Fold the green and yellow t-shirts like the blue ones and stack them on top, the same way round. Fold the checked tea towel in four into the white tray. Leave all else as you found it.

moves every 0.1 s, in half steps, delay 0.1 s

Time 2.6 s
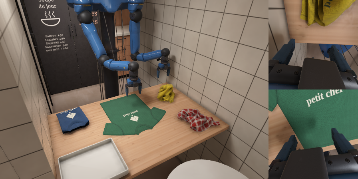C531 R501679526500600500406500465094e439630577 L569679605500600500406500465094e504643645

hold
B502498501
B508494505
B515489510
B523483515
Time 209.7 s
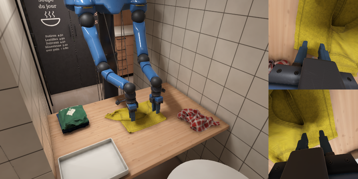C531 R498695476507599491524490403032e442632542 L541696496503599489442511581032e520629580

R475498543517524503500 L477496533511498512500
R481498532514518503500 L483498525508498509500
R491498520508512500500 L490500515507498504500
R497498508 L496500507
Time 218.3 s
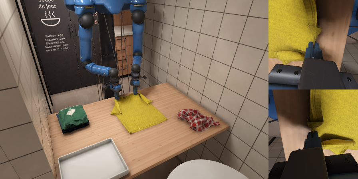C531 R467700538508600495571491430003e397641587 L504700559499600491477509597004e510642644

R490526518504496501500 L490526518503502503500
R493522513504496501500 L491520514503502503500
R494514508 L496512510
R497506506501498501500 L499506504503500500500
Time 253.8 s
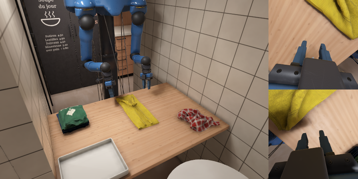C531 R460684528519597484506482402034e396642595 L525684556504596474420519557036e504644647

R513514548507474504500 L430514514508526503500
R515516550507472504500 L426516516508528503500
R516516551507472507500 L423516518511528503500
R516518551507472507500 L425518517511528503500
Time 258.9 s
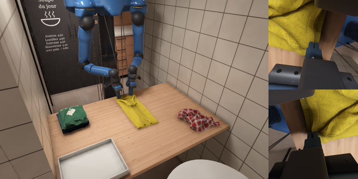C531 R470699546513599501548495412003e395643587 L494699559492599490451505587002e511645644

R513446479500500500500 L510446479
R513450476 L512450478
R513452473 L515452475
R513454473500500500500 L516454473500500497500
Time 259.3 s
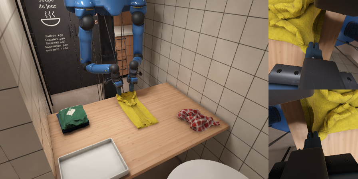C531 R473688541513599501548495412003e401645584 L497688555491599490451505587002e510646638

R518454469499500499500 L519454468497500497500
R521454464496500499500 L519454462496500499500
R523456461494500497500 L522456459496500499500
R525458457494500497500 L525458457497500497500
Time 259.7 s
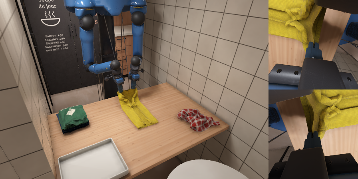C531 R477677534515599499548492412003e409646579 L501677547493599488451507587002e509646628

R525464454494500497500 L525464457496500496500
R525470454494500497500 L524472455
R526474452493502496500 L526476452494500497500
R528478451494502494500 L529476450493500498500
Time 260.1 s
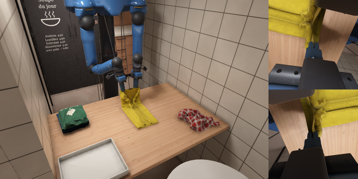C531 R482670524517598495547488413003e418646572 L506670537495599485451511587002e509646617

R529480450496500496500 L529478450494500497500
R531482448496500499500 L531482448
R529490450 L531490448
R528496448 L529494450
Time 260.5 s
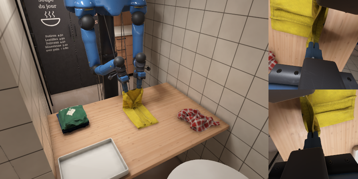C531 R489666513519598492547484413003e426645564 L513666526496598482452514586002e510644606

R528502451501500501500 L528500451
R528506454 L526508452
R526512452 L526514452499500499500
R526518452499500501500 L526518452
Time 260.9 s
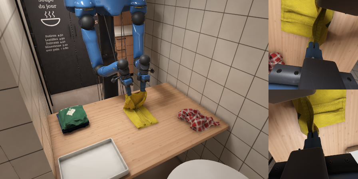C531 R495667502518598493547485413003e433642556 L519667515496598482452514586002e512641597

R526520455 L526520455
R525522457 L525522457499498499500
R523524458 L523524458497498497500
R523526458497500497500 L525526459
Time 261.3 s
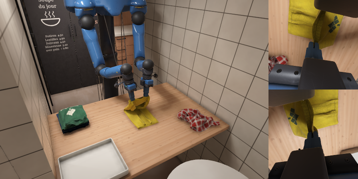C531 R501672491517598493547485413003e439639550 L525672505497598482451515586002e515638590

R522530459 L523530461497500500500
R522536459 L522534459
R523538461497502500500 L522538462
R521540464 L522542465497500497500
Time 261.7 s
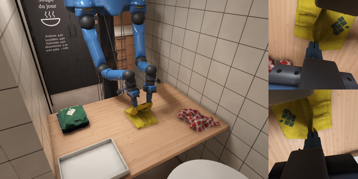C531 R506679482518598492547484413003e443636544 L530679495497598481451516586002e517635583

R518542469497500497500 L519542468
R515542472 L516540471
R513544476 L515542475
R513546476 L512548478
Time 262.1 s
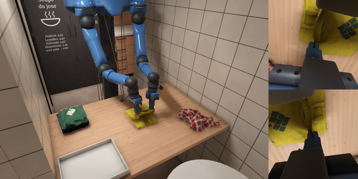C531 R510689475519598491546483413003e446633540 L534689488498598480451517586002e519631578

R510548479 L512550480
R510546482 L510546482
R507538487 L509536486
R504524493 L506524492
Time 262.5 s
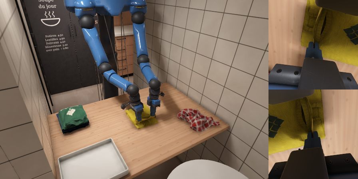C531 R512699471519598491546483413003e449629535 L536699484498598480451517586002e521627572

R503510497 L501510496
R500502500
hold
hold
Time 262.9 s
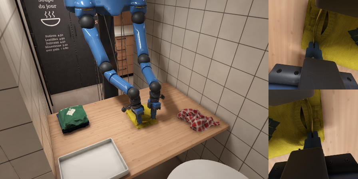C531 R513702470519598491546482413003e450629535 L537702483498598479451517586002e521626571

R500500500
hold
hold
hold
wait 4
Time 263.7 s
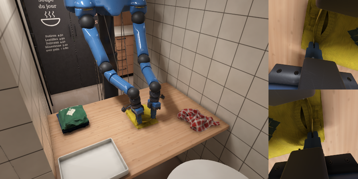C531 R513702470519598491546482413003e450629535 L537702483498598479451517586002e521626571

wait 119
R499500499 L499500499
R497500497 L497500497
R497498494 L496498496
R496498493 L496498496
hold
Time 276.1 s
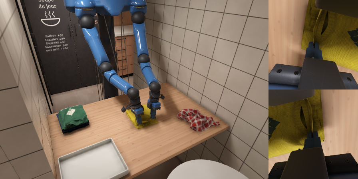C531 R512701469519598491546482413003e449628534 L536701482498598479451517586002e521626571

hold
hold
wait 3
R500500500500500500523 L500500497500500500524
R500500497 L501500496
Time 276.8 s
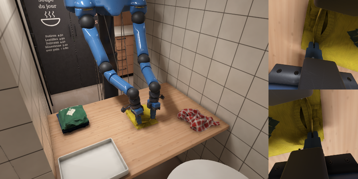C531 R512701469519598491546482413003e449628534 L536701482498598479451517586002e521625570

R503500494 L503498494
R504500493 L503500494
R506498492 L504500493
R504498490 L507500490
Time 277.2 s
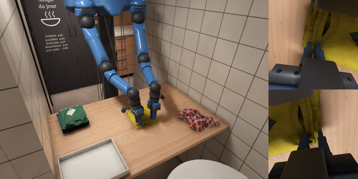C531 R513702468519598491546482413026e451627532 L536702481498598480451517586025e521624568

R507500485496500499500 L510500485496500499500
R510502479494500497500 L512500480493500498500
R513500476493500496500 L513500476492500497500
R515500475490502496500 L513500473492500494500e505476482
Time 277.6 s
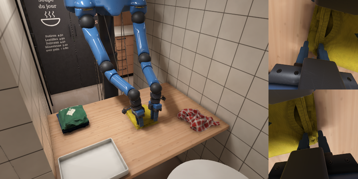C531 R515702464521597488546479414026e453624530 L539702477499597476452520585026e523620565

R515500475490502496500 L513502476492500494500
R512500478490500496500 L513500479492498494500
R505500485 L510500487493498496500
R503496492497500497500 L506494492
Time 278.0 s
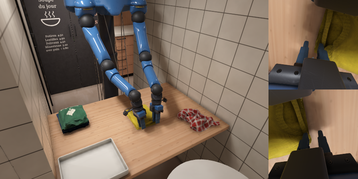C531 R517702459524595481545472415026e454621528 L542702472503595470452528583026e523617562

R500484494 L507484499
R494474497 L508472503
R490464496 L511466509
R489462497 L515462510
